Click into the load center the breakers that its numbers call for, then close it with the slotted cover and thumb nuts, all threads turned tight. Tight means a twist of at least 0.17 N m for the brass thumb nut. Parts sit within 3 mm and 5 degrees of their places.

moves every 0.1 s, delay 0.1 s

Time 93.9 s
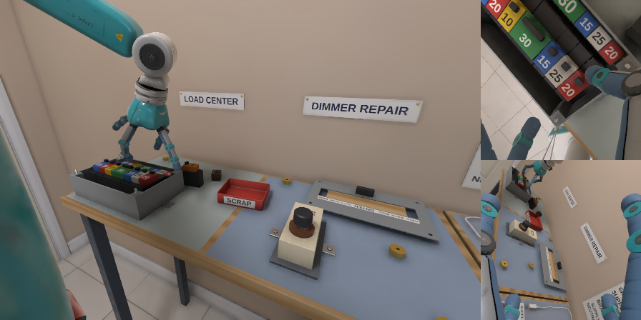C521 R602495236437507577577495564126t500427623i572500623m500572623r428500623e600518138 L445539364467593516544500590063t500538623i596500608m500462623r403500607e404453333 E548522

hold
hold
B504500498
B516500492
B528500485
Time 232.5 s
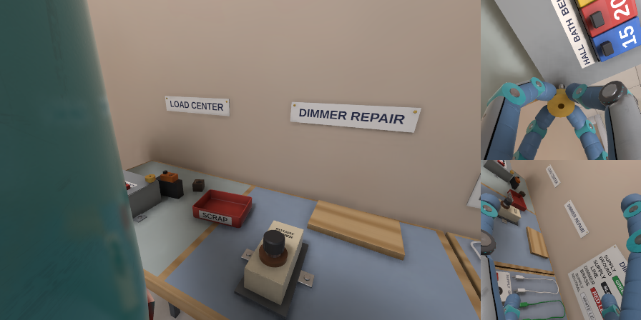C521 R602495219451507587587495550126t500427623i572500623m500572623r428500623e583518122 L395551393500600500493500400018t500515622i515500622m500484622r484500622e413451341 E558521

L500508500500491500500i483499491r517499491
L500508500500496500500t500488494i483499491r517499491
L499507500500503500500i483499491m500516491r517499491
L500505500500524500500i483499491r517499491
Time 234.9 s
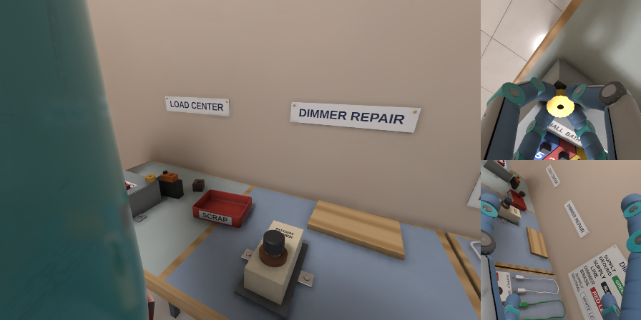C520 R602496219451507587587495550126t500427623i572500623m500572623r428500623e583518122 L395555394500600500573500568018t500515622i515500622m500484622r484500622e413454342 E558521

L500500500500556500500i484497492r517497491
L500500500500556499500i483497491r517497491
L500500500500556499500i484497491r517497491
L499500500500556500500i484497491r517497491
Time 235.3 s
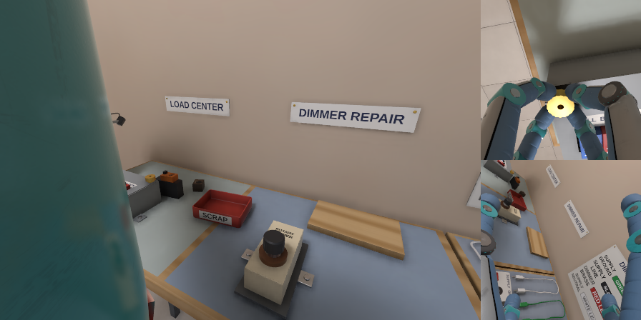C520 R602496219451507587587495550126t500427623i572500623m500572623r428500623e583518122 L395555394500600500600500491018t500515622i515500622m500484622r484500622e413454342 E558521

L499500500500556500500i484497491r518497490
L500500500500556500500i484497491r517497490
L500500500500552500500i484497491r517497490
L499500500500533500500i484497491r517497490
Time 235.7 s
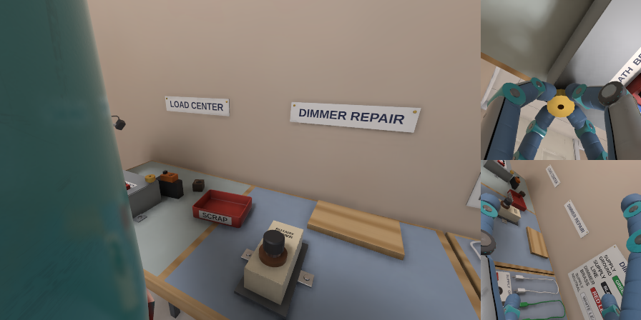C520 R602496219451507587587495550126t500427623i572500623m500572623r428500623e583518122 L395555394500600500560500420018t500515622i515500622m500484622r484500622e413454342 E558521

L499500501500512500500i484497491r517497490
Li484497492r517497491
Li484497492r517497491
Lt500492496i488497494m500513493r513497494
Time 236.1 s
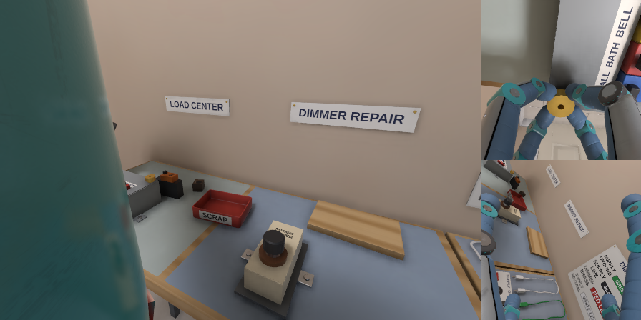C520 R602496219451507587587495550126t500427623i572500623m500572623r428500623e583518122 L395555394500600500543500410018t500515622i515500622m500484622r484500622e413454342 E558521

Lt500497499i496499498m500505498r505499498
L500500500500497500500t500501500i501500500m500499500r499500500
L500500500500492500500t500502500i502500500m500498500r498500500
L499500500500483500500t500503500i503500500m500497500r497500500
L499500500500466501500t500504500i504500500m500496500r496500500
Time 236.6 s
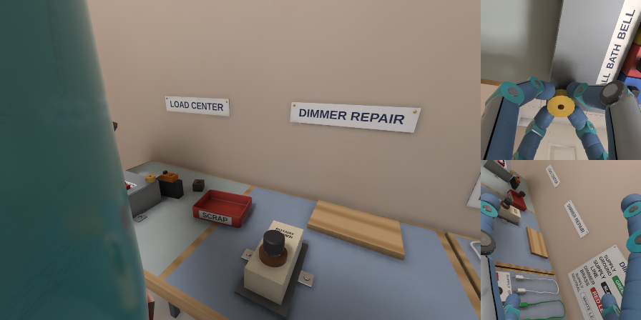C521 R602496219451507587587495550126t500427623i572500623m500572623r428500623e583518122 L395555394500600500551500414022t500517622i517500622m500482622r482500622e413455342 E558521

L499500500500450501500t500505500i506500500m500495500r495500500
L499499500500443501500t500505501i505500501
L499499500500441501500m500497501r497500501
L500499500500441501500
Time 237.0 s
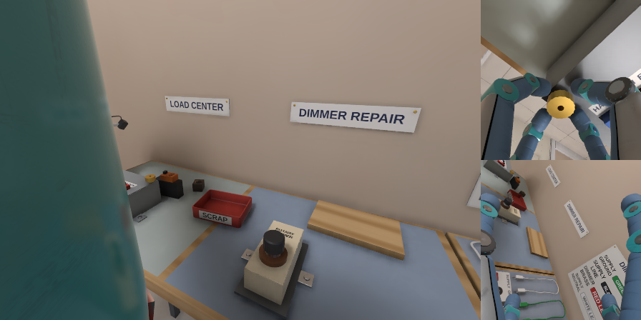C521 R602495219451507587587495550126t500427623i572500623m500572623r428500623e583518122 L394556394500600499596500471032t500523623i523500623m500477622r477500622e413455342 E558521

L500499500501441500500
L500499499501441500500i501500500
L500499500500441501500
L500499500499441501500
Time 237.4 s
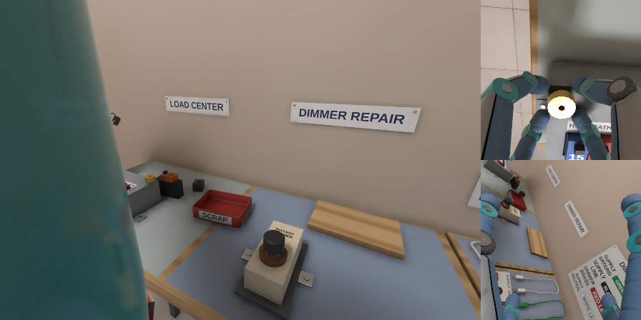C521 R602495219451507587587495550126t500427623i572500623m500572623r428500623e583518122 L395556394500600500583500556035t500524623i524500623m500476623r476500623e413454342 E558521

L499499500500442500500
L500499500500442500500
L500499499500440501500
L499499499500440501500
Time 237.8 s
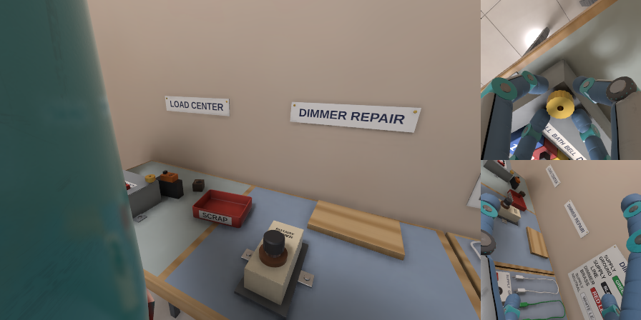C521 R602495219451507587587495550126t500427623i572500623m500572623r428500623e583518122 L395556394500600500509500600035t500524623i524500623m500476623r476500623e413455342 E558521

L500499500500442500500
L500499500500441500500
L499499500500441501500
L500499500500441501500
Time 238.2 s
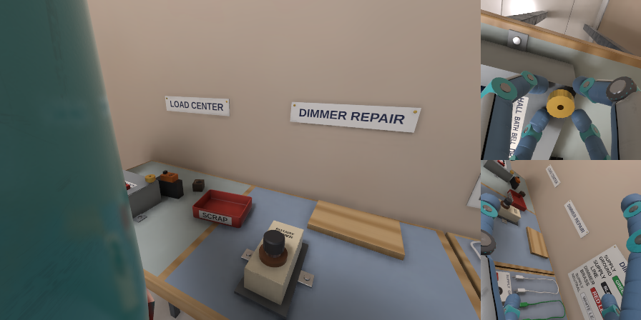C521 R602495219451507587587495550126t500427623i572500623m500572623r428500623e583518122 L394556394500600500428500570035t500524623i524500623m500476623r476500623e413454342 E558521

L500499500500441500500
L499499500500442500500
L500499500500442500500
L500499500500441500500
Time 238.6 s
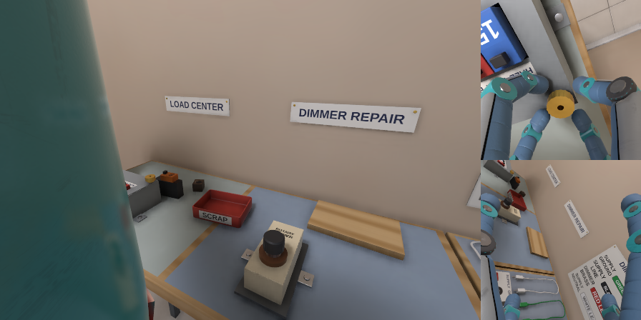C521 R602495219451507587587495550126t500427623i572500623m500572623r428500623e583518122 L394556394500600500401500489035t500524623i524500623m500476623r476500623e413454342 E558521

L499499500499440501500
L499499500499440501500
L500499500500442500500
L500499499500441500500
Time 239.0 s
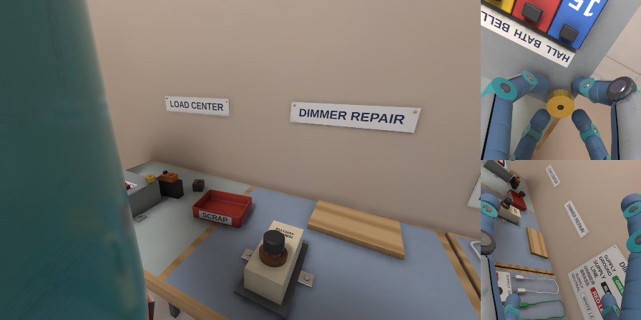C521 R602495219451507587587495550126t500427623i572500623m500572623r428500623e583518122 L394556394500600500445500416035t500524623i524500623m500476623r476500623e413455342 E558521

L500499499500444501500
L500499500500466501500
L500499500500488500500
hold
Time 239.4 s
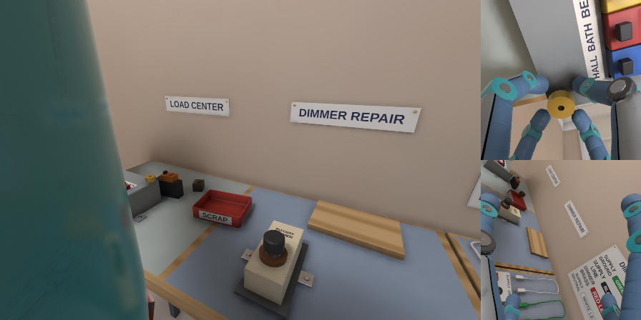C521 R602496219451507587587495550126t500427623i572500623m500572623r428500623e583518122 L395556394500600500506500400035t500524623i524500623m500476623r476500623e413455342 E558521

hold
L499499500
hold
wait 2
L500499500500501500500t500495500i495500500m500505500r505500500
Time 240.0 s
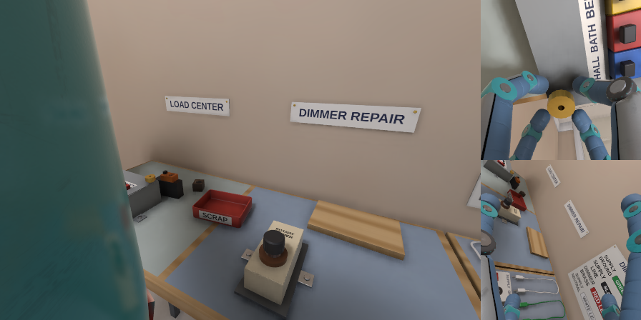C521 R602496219451507587587495550126t500427623i572500623m500572623r428500623e583518122 L394556394500600500507500400035t500524623i524500623m500476623r476500623e413455343 E558521

L500499500500502500500
L500499500500503500500t500495500m500506500r505500500
L499499499500505500500t500495500i495500500m500506500r505500500
L499499499500512500500i495500500r505500500
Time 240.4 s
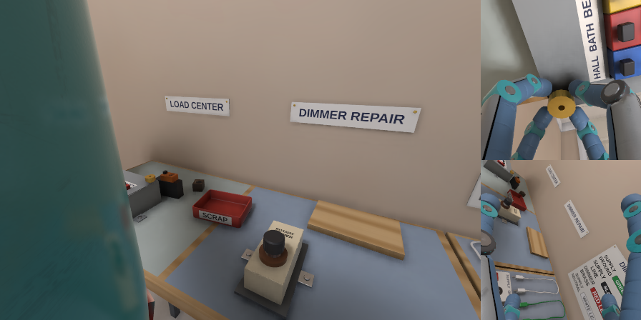C521 R602496219451507587587495550126t500427623i572500623m500572623r428500623e583518122 L394556394500600500499500400022t500517623i518500623m500482624r482500623e413455343 E558521

L499499500500521500500t500496498i495500498m500505497r505500497
L500499500500537499500t500493496i490500495m500511494r511500495
L500499500501550499500i491500495r509500495
L500498500501557499500t500491495i488500494m500514493r512500494
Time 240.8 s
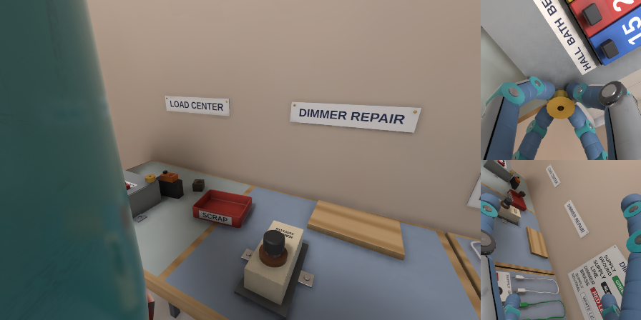C521 R602495219451507587587495550126t500427623i572500623m500572623r428500623e584518122 L394556394500600500452500412019t500516622i516500622m500484623r484500622e413455342 E558521

L500498500500558500500t500490495i487500493m500515492r513500493
L500498500500559500500r514500493
L500498500500558499500
L500498500500559499500
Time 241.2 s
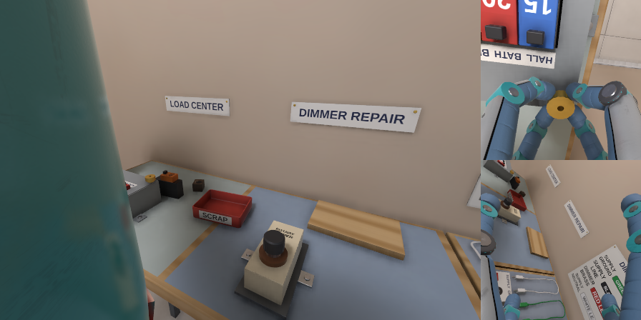C521 R602495219451507587587495550126t500427623i572500623m500572623r428500623e583518122 L394556394500600500402500480018t500516622i516500622m500484622r484500622e413455342 E558521

L500498500501558500500
L500498500501558500500
L500498500500558499500
L500498500500559499500
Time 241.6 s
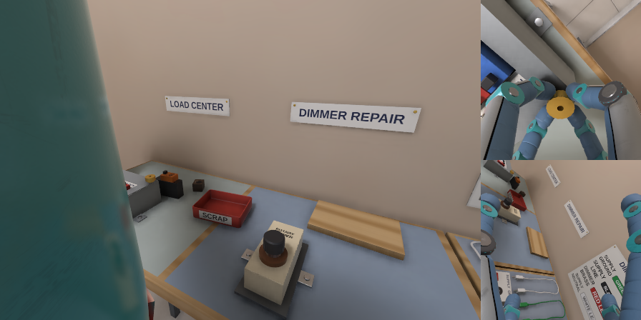C521 R602495219451507587587495550126t500427623i572500623m500572623r428500623e583518122 L394556394500600500422500563018t500516622i516500622m500484622r484500622e413455342 E558521

L500498500500558500500
L500498500500558500500
L500498500500559499500
L500498499500559499500
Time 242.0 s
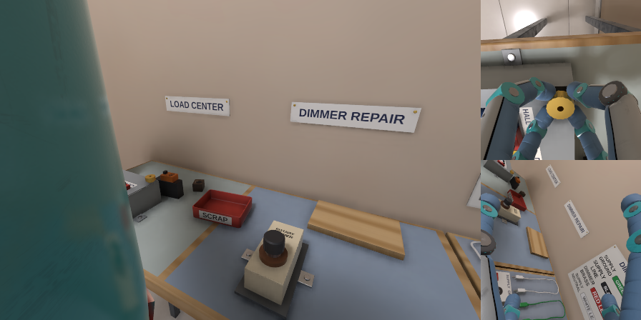C521 R602495219451507587587495550126t500427623i572500623m500572623r428500623e583518122 L395556394500600500498500600019t500516622i516500622m500484622r484500622e413455342 E558521

L500498500500558499500
L499498500500558500500
L499498500501558500500
L500498500500559499500
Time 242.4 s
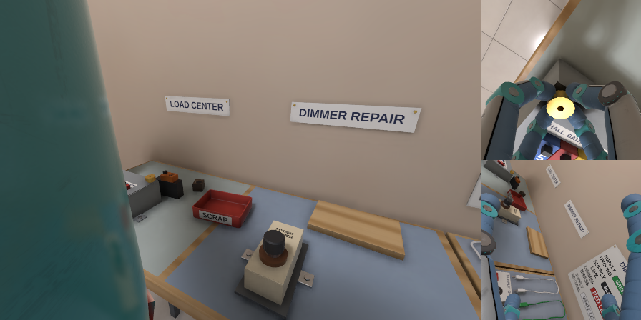C521 R602496219451507587587495550126t500427623i572500623m500572623r428500623e583518122 L394556394500600500575500566018t500516622i516500622m500484622r484500622e413455342 E558521

L499498500500559499500
L499498500500558499500
L500498500500558500500
L500498500500558500500
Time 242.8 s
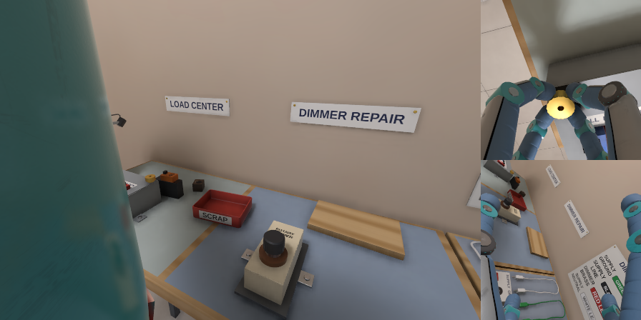C521 R602495219451507587587495550126t500427623i572500623m500572623r428500623e583518122 L394556394500600500599500484018t500515622i516500622m500484622r484500622e413455342 E558521

L500498500500558499500
L499498500500558499500
L500498500501555499500
L500498500501534500500
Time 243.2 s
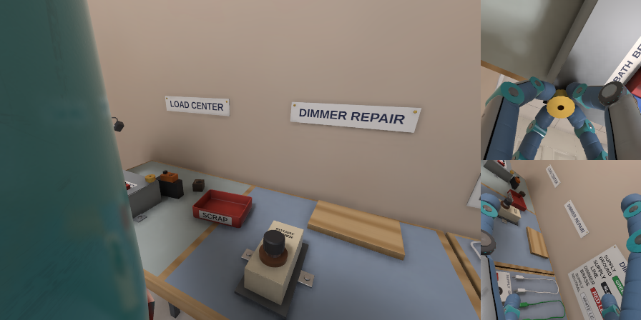C521 R602495219451507587587495550126t500427623i572500623m500572623r428500623e583518122 L394556394500600500553500415018t500516622i516500622m500484622r484500622e413455342 E558521

L500498500500513500500
hold
hold
L500498500500499500500t500492496i490500495m500511495r510500495
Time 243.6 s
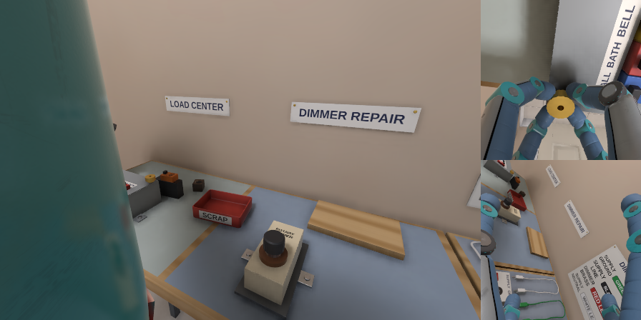C521 R602495219451507587587495550126t500427623i572500623m500572623r428500623e584518122 L394556394500600500543500410018t500516622i516500622m500484622r484500622e413455342 E558521

L500498500500497500500t500497499i496500499m500504499r503500499
L500498500500492500500t500501500i501500500m500499500r499500500
L500498500500484500500t500502500i502500500m500498500r498500500
L500499500500467500500t500503500i503500500m500497500r497500500
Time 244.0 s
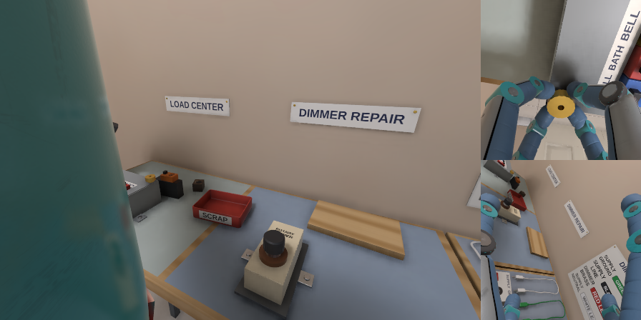C521 R602495219451507587587495550126t500427623i572500623m500572623r428500623e583518122 L394556394500600500555500416022t500518623i518500622m500482623r482500623e413455342 E558521

L500499499500450501500t500504500i504500500m500496500r497500500
L499499499500442501500t500505500i505500500m500495500r495500500
L499499499500441500500
L500499499500441500500m500497500
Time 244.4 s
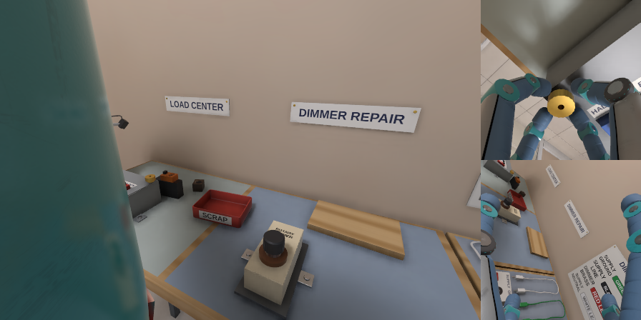C521 R602496219451507587587495550126t500427623i572500623m500572623r428500623e583518122 L394556394500600500600500492032t500523623i522500622m500478623r477500623e413454342 E558521

L500499499500441501500t500501500i502500501
L499499500500441501500r499500500
L500499500500441500500
L500499500500441500500
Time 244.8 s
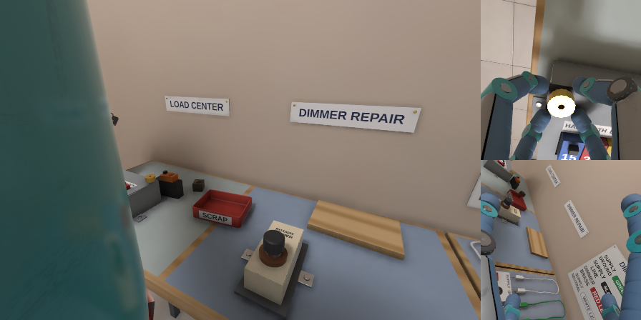C521 R602496219451507587587495550126t500427623i572500623m500572623r428500623e583518122 L394556394500600500577500564034t500524623i524500623m500477623r476500623e413454342 E558521

L500499499500441500500
L499499499500441501500
L499499500500440501500
L500499500500441500500
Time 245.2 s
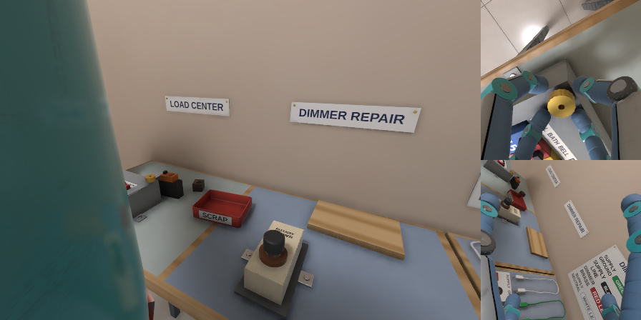C521 R602496219451507587587495550126t500427623i572500623m500572623r428500623e583518122 L394556394499600500498500600034t500524623i524500623m500477623r476500623e413454342 E558521

L500499500500441500500
L500499500500441500500
L500499499500440500500
L500499499499440500500m500499501
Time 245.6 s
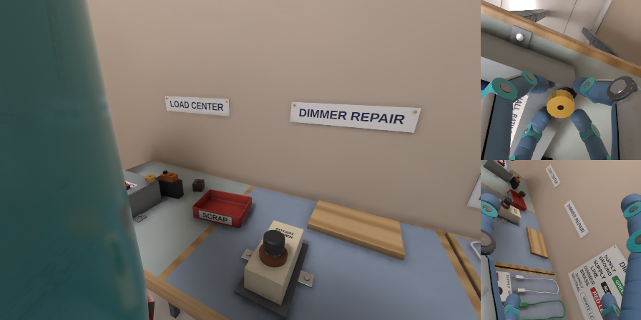C521 R602496219451507587587495550126t500427623i572500623m500572623r428500623e583518122 L394556394500600500415500552034t500524623i524500623m500477623r476500623e413454342 E558521

L500499500499441500500
L499499500500441501500
L499499500500441501500
L500499500500441501500
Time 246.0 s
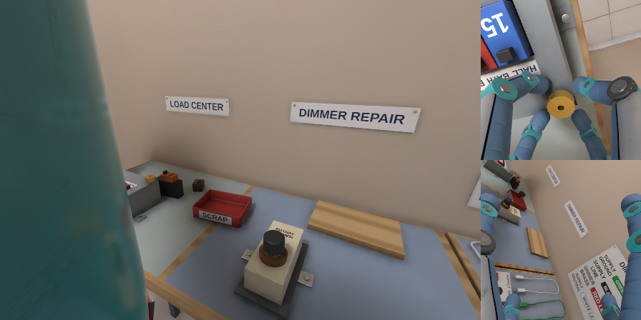C521 R602496219451507587587495550126t500427623i572500623m500572623r428500623e583518122 L394556394500600500402500478035t500524623i524500623m500476623r476500623e413454343 E558521

L500499500500441500500
L500499500500441500500
L500499500500441501500
L500499500500441501500
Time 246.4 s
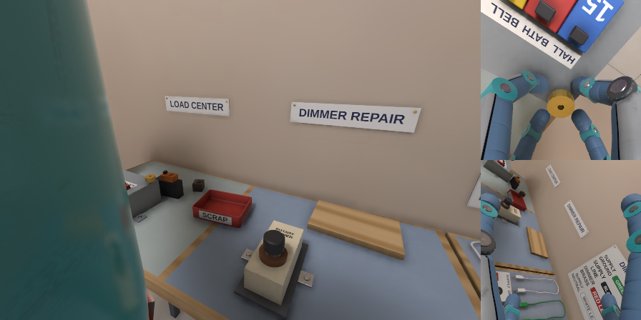C521 R602496219451507587587495550126t500427623i572500623m500572623r428500623e583518122 L394556394500600500455500411035t500524623i524500623m500475624r476500623e414454343 E558521

L499499500500444500500
L499499499500466500500
L500499499500488500500
L500499500
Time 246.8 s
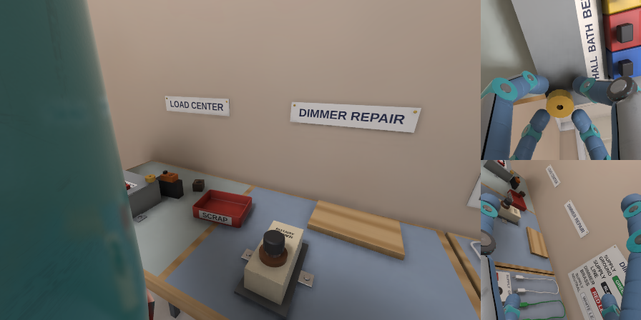C521 R602495219451507587587495550126t500427623i572500623m500572623r428500623e583518122 L394556394500600500507500400035t500524623i524500623m500475624r476500623e414454343 E558521

hold
Lt500496500i496500500m500505500r504500500
L500499500500501500500i495500500m500506500
L500499500500502500500t500495500i495500500m500506499r504500500
L500499500500503500500t500495500i495500500m500506499r505500500
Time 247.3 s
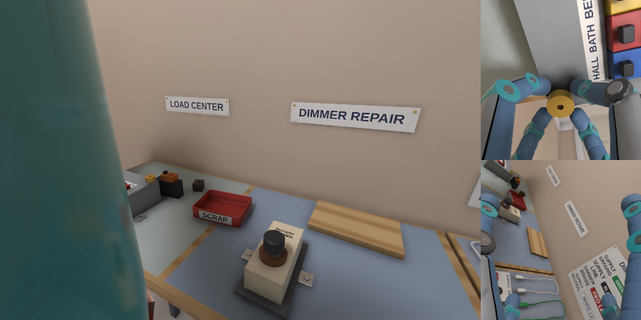C521 R602496219451507587587495550126t500427623i572500623m500572623r428500623e583518122 L394556394500600500506500400026t500520623i520500623m500480623r479500623e414454343 E558521

L500499500500505500500t500495500i495500500
L499499500500512500500t500499500i499500500m500501500r501500500
L499499500500521500500t500496498i493500497m500507497r506500497
L499499500500537499500t500492496i488500494m500513494r512500494
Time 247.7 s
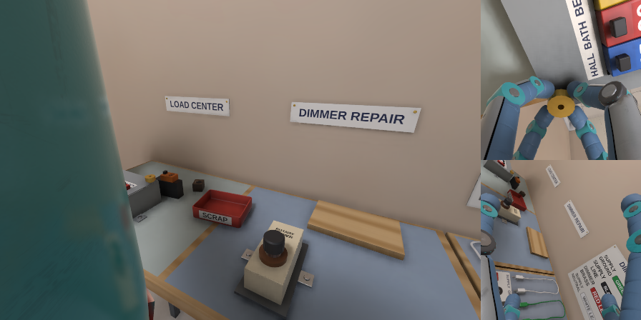C521 R602496219451507587587495550126t500427623i572500623m500572623r428500623e583518122 L394556394499600500487500401021t500517623i517500623m500483623r483500623e414454343 E558521

L500499499500551499500i489500494m500511494r510500495
L500499499500557500500i490500495m500510495
L499499499500558500500
L499498500500558499500m500510495
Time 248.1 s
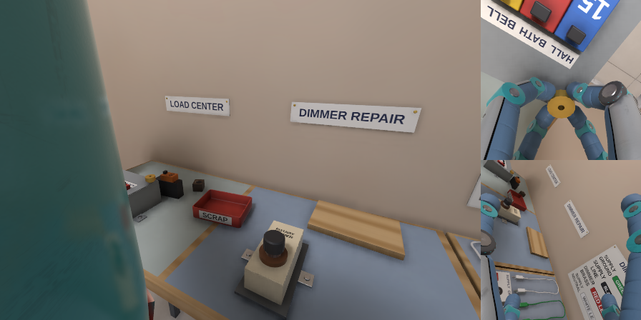C521 R602495219451507587587495550126t500427623i572500623m500572623r428500623e583518122 L394556394500600500419500441019t500516623i516500622m500484622r484500622e414455343 E558521

L499498500500558499500t500493496m500511495
L499498500501558500500i490500495r510500496
L500498500501558500500i489500495
L500498500500558500500m500512494r510500495
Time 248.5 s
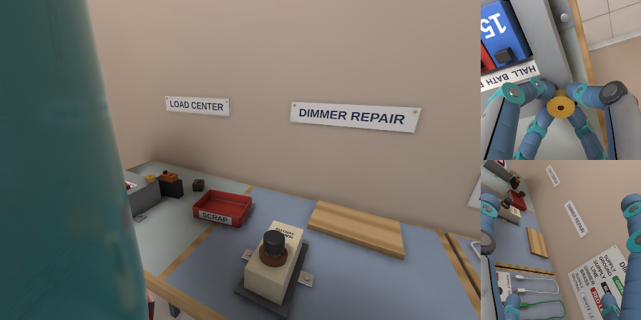C521 R602496219451507587587495550126t500427623i572500623m500572623r428500623e583518122 L394556394500600500403500524019t500516622i516500622m500484622r484500622e414454343 E558521

L499498500500558499500t500492496
L499498500500559499500i488500494r511500495
L500498500500558500500m500513494
L500498500500558500500
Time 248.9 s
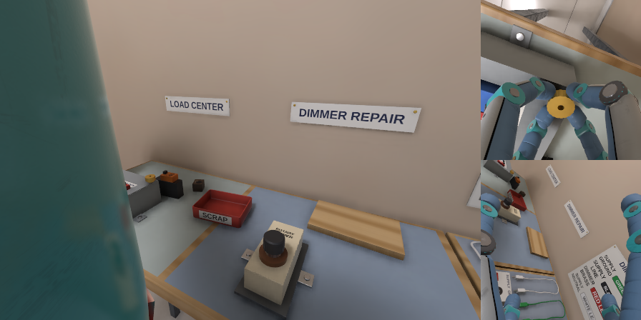C521 R602495219451507587587495550126t500427623i572500623m500572623r428500623e583518122 L394556394500600500456500590019t500516622i516500622m500484622r484500622e413455343 E558521

L500498500500559499500t500491496i487500494m500513493r511500494
L500498500500559499500m500514493r512500494
L500498500501559499500
L500498500501559499500t500491495i487500493
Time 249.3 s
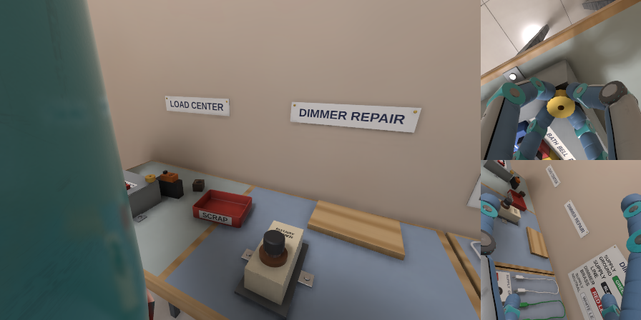C521 R602495219451507587587495550126t500427623i572500623m500572623r428500623e583518122 L394556394500600500551500586018t500516622i516500622m500484622r484500622e413455343 E558521

L500498500500558500500i486500493m500515492r513500494
L500498500500558500500
L500498499500558499500
L500498499500558499500
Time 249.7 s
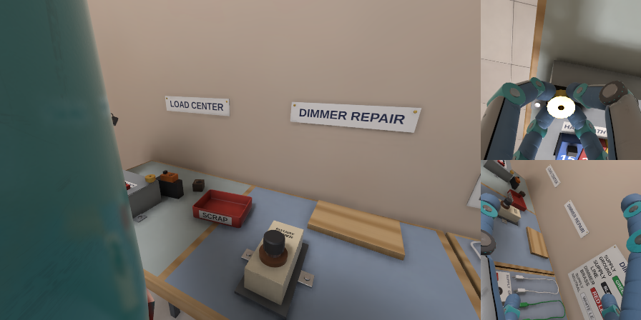C521 R602495219451507587587495550126t500427623i572500623m500572623r428500623e583518122 L394556394500600500596500528018t500516622i516500622m500484622r484500622e413454342 E558521

L500498499500559499500
L500498499500558500500
L500498499500558500500
L500498499500559499500
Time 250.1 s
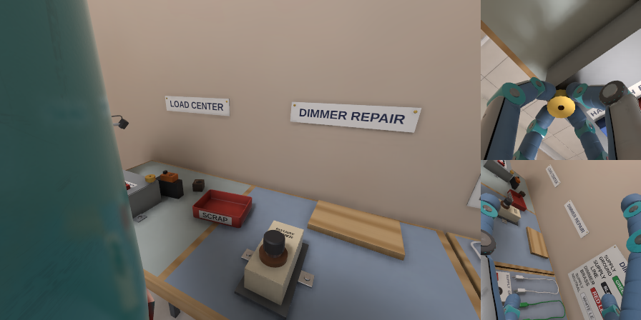C521 R602495219451507587587495550126t500427623i572500623m500572623r428500623e583518122 L394556394499600500583501444018t500516622i516500622m500484622r484500622e413454342 E558521

L500498499500554499500
L500498499500534500500
hold
L500498499500502500500
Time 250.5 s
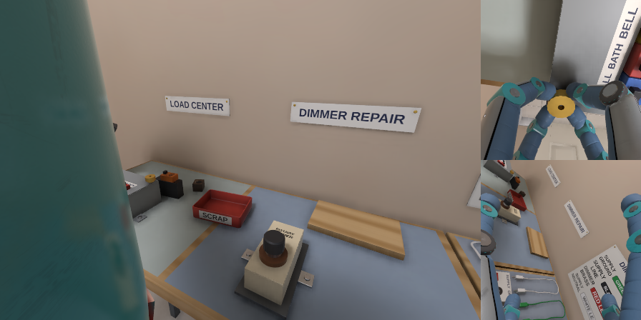C521 R602495219451507587587495550126t500427623i572500623m500572623r428500623e583518122 L394556394500600500544500410018t500516622i516500622m500484622r484500622e413454342 E558521

hold
hold
Lt500493497i490501495m500511495r510501495
L499498499500498500500t500498499i496500499m500504499r503500499
L499498499500492500500t500501500i501500500m500499500r499500500
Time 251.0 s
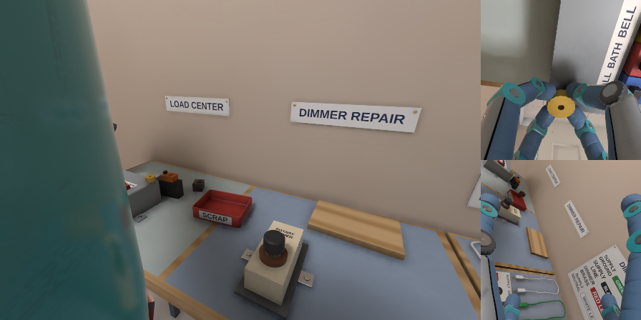C521 R602495219451507587587495550126t500427623i572500623m500572623r428500623e583518122 L394556394500600500545500411019t500516622i516500623m500484623r484500622e413454342 E558521

L499498500499484500500t500502500i502500500m500498500r498500500
L500499500499467500500t500503500i503500500m500497500r497500500
L500499500500450501500t500504500i504500500m500496500r496500500
L500499500500442501500t500505500i505500500m500495500r495500500
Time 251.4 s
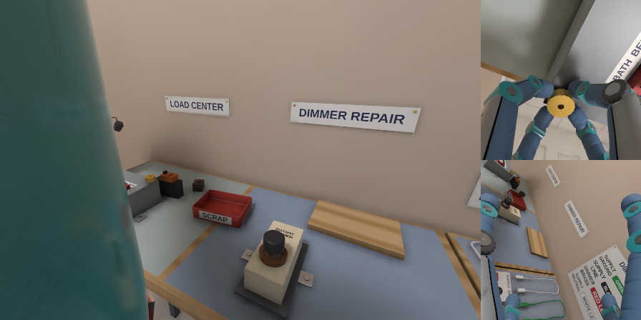C521 R602495219451507587587495550126t500427623i572500623m500572623r428500623e583518122 L394556394500600500581500441026t500520622i519500623m500481623r481500622e413455343 E558521

L499499500501441500500
L499499500501441500500i503500500m500497500
L500499500500441501500
L500499500499441501500r499500500
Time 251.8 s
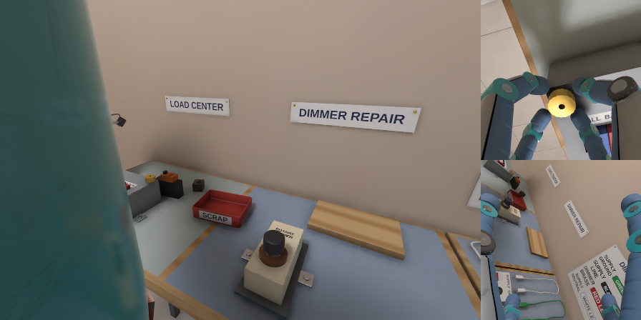C521 R602495219451507587587495550126t500427623i572500623m500572623r428500623e583518122 L394556394500600500597500526033t500523622i523500623m500477623r477500622e414454343 E558521

L500499500500441500500m500499500
L499499499500441500500
L500499499500441500500
L500499500500441501500
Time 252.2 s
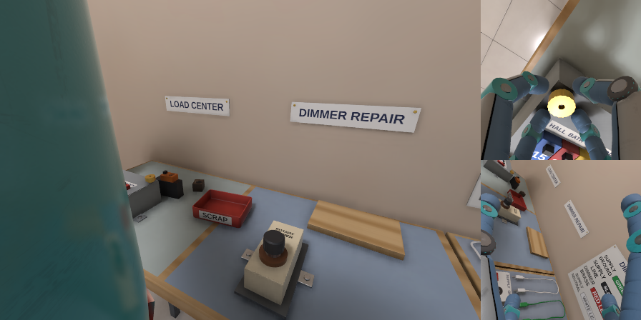C521 R602496219451507587587495550126t500427623i572500623m500572623r428500623e583518122 L394556394500600500542500591034t500524622i524500623m500476623r476500623e413455343 E558521

L500498500500441501500
L500499500500441501500
L499499500500441500500
L499499500500441500500
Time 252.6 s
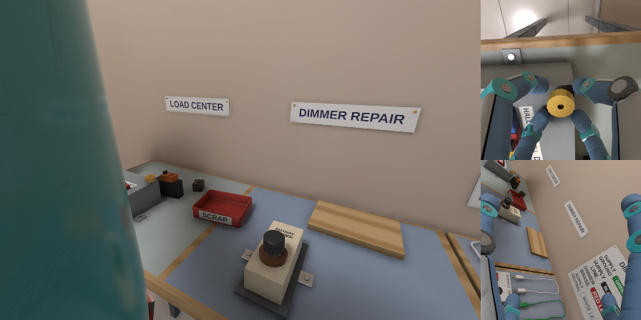C521 R602496219451507587587495550126t500427623i572500623m500572623r428500623e583518122 L394556394500600500456500590034t500524622i524500623m500476623r476500623e414454343 E558521

L500499500500441501500
L500499500500441501500
L500499499500441500500
L500499499500440500500
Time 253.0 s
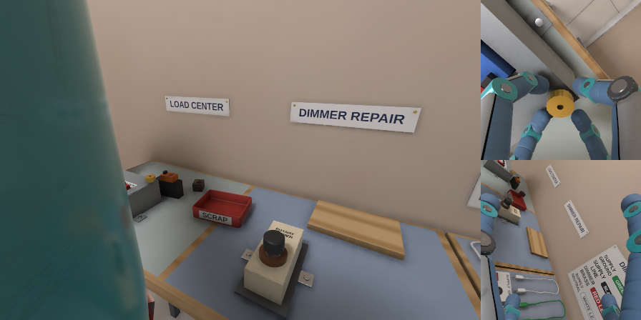C521 R602496219451507587587495550126t500427623i572500623m500572623r428500623e583518122 L394556394500600500402500522034t500524622i524500623m500476623r476500623e414454343 E558521

L500499500500441500500
L500499500500441500500
L499499500499441500500
L499499500499441500500
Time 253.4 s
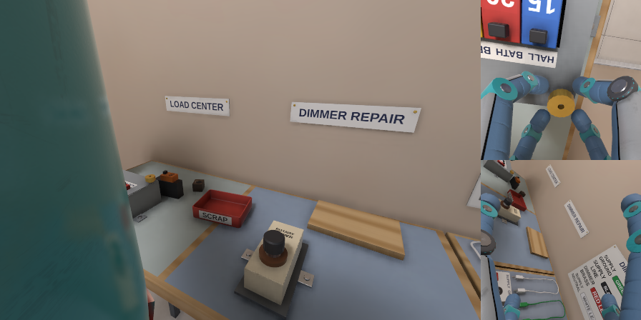C521 R602496219451507587587495550126t500427623i572500623m500572623r428500623e583518122 L394556394500600500422500438034t500524622i524500623m500476623r476500623e414455343 E558521

L500499500500441501500
L500499500500441501500
L500499500500445501500
L499499499500466500500
